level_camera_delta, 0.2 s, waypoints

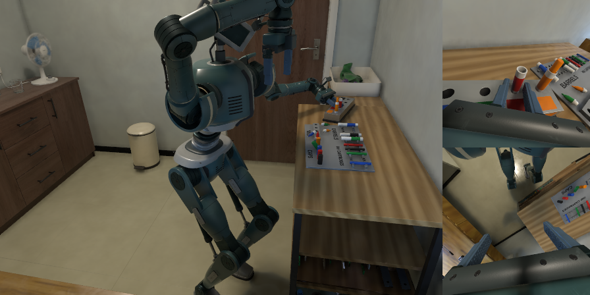R 153 247 929, 0 100 0, 58 0 82, 110. L 605 622 1652, 58 39 -71, -77 0 -64, 29. Base. Camera 1486, -2 45 89, 100 5 0

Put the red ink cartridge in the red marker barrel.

R500500500 L500499500500500500500
